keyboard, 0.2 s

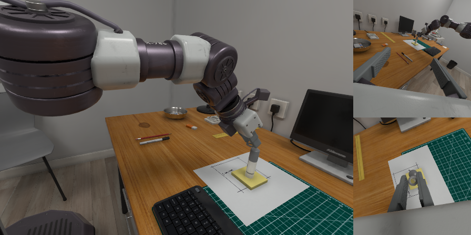R 228 217 411, 63 74 23, 35 0 -94, 22. L -368 142 757, 92 7 -37, -37 -5 -93, 104. Camera 348, 1 34 94, 100 -4 0

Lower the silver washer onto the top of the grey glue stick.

R> d8 f3 w3 x10
